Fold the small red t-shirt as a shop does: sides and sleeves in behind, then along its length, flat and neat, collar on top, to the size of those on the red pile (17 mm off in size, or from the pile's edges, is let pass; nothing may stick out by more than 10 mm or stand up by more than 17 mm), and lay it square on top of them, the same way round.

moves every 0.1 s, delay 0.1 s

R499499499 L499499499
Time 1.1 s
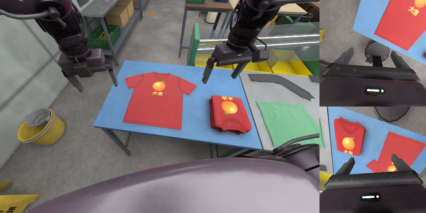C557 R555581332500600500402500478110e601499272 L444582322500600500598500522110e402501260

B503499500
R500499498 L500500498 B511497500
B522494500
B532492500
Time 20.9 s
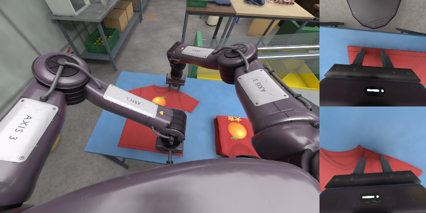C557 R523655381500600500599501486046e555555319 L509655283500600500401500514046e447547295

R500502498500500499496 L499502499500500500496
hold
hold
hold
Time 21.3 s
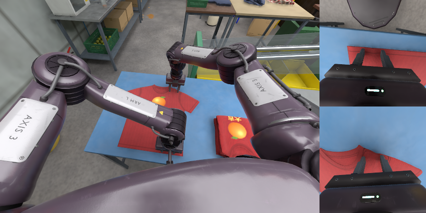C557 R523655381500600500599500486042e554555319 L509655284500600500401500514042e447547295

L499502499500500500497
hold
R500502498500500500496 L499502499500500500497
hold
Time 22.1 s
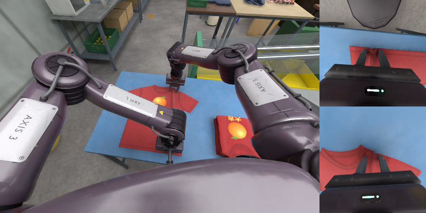C557 R523655381499600500599501486034e555555319 L509655284500600500401500514034e447547295

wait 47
R500502498500500499496 L499502499500500500496
hold
hold
hold
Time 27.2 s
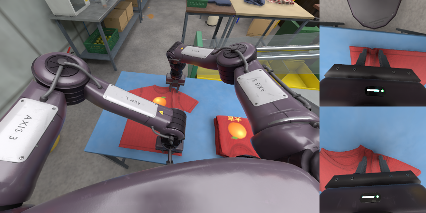C557 R523655381500600500599500486034e554555319 L509655284500600499401500514030e447547295

hold
hold
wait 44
R501502498500500500496 L499502499501500500496
hold
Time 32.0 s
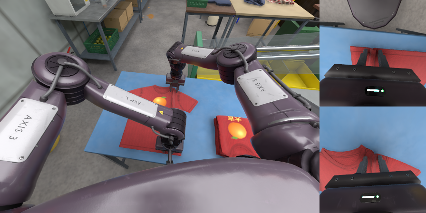C557 R523655381500600500599500486031e554555319 L509655284500600500401500514030e447547295

hold
hold
hold
R500502498500500499497
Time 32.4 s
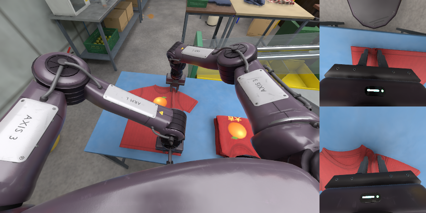C557 R523655381499600500599501486027e554555319 L509655284500600500401500514026e447547295

hold
hold
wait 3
R500502497500500500503
hold
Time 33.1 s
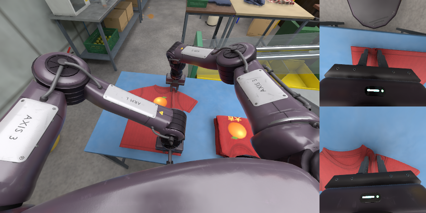C557 R523655381500600500599500486024e554555319 L509655284500600500401500514026e447547295

hold
hold
hold
R500502498500500500497
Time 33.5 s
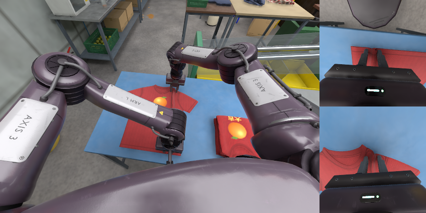C557 R523655381500600500599500486027e555555319 L509655284500600500401500514026e447547295

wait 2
R500502498499500499496
R500502498500500499509
R500502498500500500500
hold
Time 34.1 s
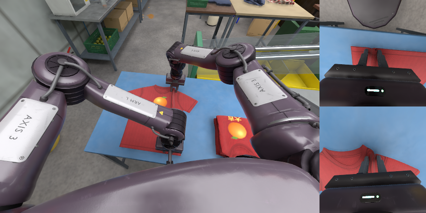C557 R523655381500600500599500486023e554556319 L509655284500600500401500514026e447547295

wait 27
R500502498500500500497 L499502499500500500496
hold
hold
hold
hold
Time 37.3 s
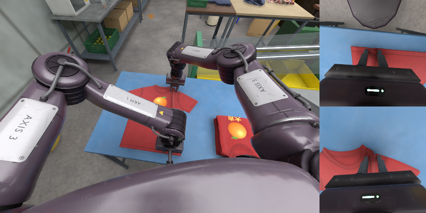C557 R523655381499600500599501486023e554556319 L509655284500600500401500514023e447547295

R500502497500500499497 L499502499500500500497
hold
hold
R501502498500500500497 L499502498500500500497
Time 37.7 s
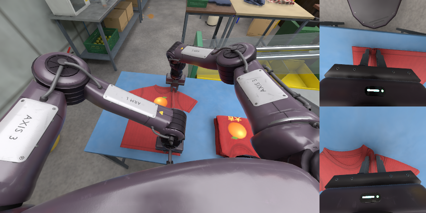C557 R523655381500600500599500486020e554555319 L509655284500600500401500514020e447547295

hold
hold
R500502498500500499497 L499502499500500500497
hold
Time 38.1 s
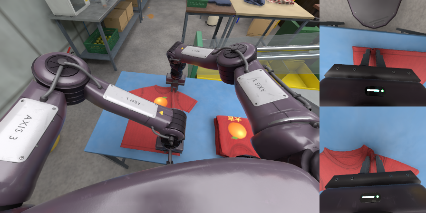C557 R523655381500600500599500486014e554556319 L509655284500600500401500514015e447547295

hold
R500502497500500500493 L499502499500500500493
R501502497500500500493 L499502499500500500493
R501502498
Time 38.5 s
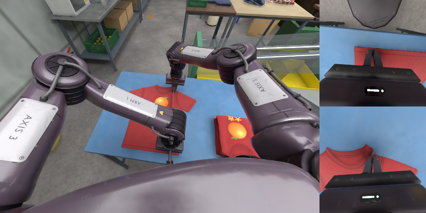C557 R523655380500600500599500486005e554555319 L509655284500600500401500514006e447547295

hold
hold
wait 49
R501498498 L498499498
R501495497 L498496498
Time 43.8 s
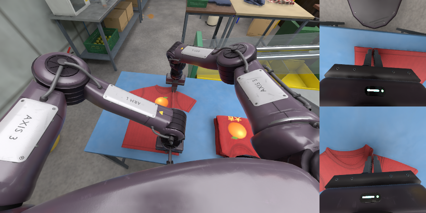C557 R523655380500600500599500486005e554555319 L509655284500600500401500514006e447547295

R500491497 L498492497500500500495
R499488496500501500495 L498489496
R499486495 L497487496500501500500
R499485495500501500500 L494485496500502500500
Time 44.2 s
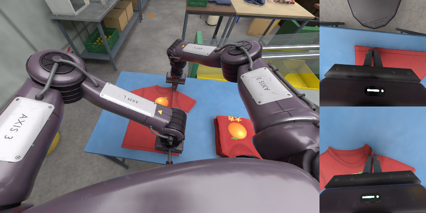C557 R523651379500600500599500485005e557552319 L509651282500600500401500514006e445545294

R499483495500502500500 L492483496500502500500
R499482494500502500500 L491482496500502500500
R499479494500503500500 L489481496500503500500
R499478493500504499500 L486480495500504500500
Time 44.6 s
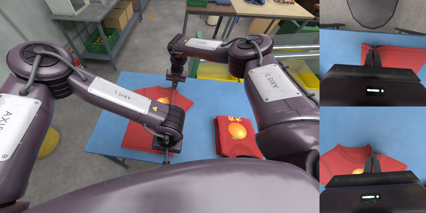C557 R522644378500600500599500483004e561548318 L505643281500600500402500517003e440539294

R498477493500504499500 L484478495500504500500
R499477493500505500500 L483477496500504500500
R498476493500505500500e503484498 L482476497500505501500
R499475492500505500500e500480498 L481475497500506501500e477480492
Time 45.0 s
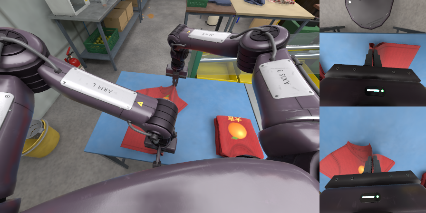C557 R522634376500600500597500476004e565541318 L498634280500600500403500523003e432532292

R499473492500506500500e500483497 L480475498500506500500e475480490
R498473492500506500500e501484497 L478475499500506500500
R498474493500507500500e498482497 L477474500499507500500
R499473493500507500500e498481496 L476473501499507500500
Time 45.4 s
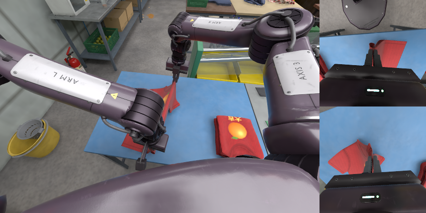C557 R521622373500600500595501468004e567532316 L489622280500600500405500533003e420524286

R499473493500507500500e498481495 L476473502500507501500e473480480
R499473492500508500500e499481494 L475474503501507501500e477472475
R499473493500508501500e500481494 L475474504501508502500e478474474
R499473494501508502500e502485494 L475474505501508502500e478483475
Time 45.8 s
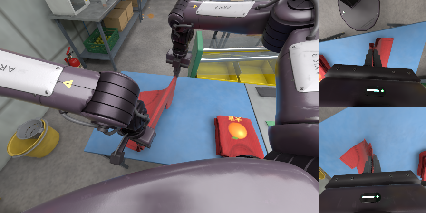C557 R521611370499600500590501457004e568523313 L478611282499600501410499543003e409513276

R499474495501508502500e503486493 L475474508501508502500e480484474
R499475495501508502500e502485493 L475475510501508503500e485479471
R499476495501509502500e504488493 L475476511501508503500e488481473
R499476496502509503500e505491494 L475476513502509503500e489487476
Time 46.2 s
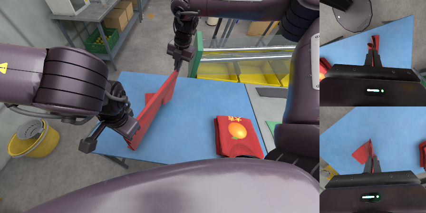C557 R521599369496600503584505446004e571517309 L467599286496600503416495554003e402505263

R500477497502509503500e505490493 L476478515502509503500e494484476
R500479498502508503500e504488492 L476479516502509504500e498484477
R500480499503509503500e505491493 L477480518503509504500e500487480
R500481500503509503500e507495495 L478482519503509504500e502486481
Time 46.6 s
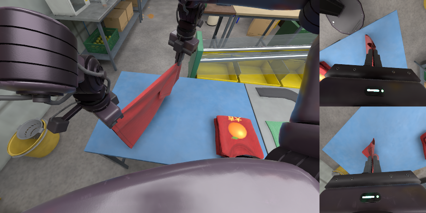C557 R521590368492599507576510436004e575512305 L457589293492599507424490565003e399498252

R500483501503509503500 L478483521503509504500e503488485
R500485502504509503500 L479484524504509504500e502493491
R500487503504509504500 L480487526504509503500e501497496
R500488505504509504500 L480489528504509503500
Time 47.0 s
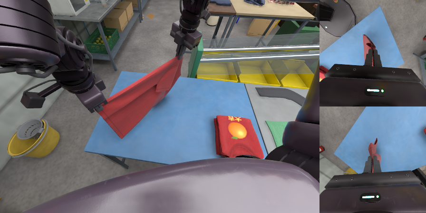C557 R520583369488598513566518427004e579511303 L447582304488598513435483574003e400495247

R499490508504509503500 L481491530505508504500
R498492509504508503500 L481492532505508504500
R498493511504508503500 L482493534505509503500
R498493512505508503500 L483493536505509503500
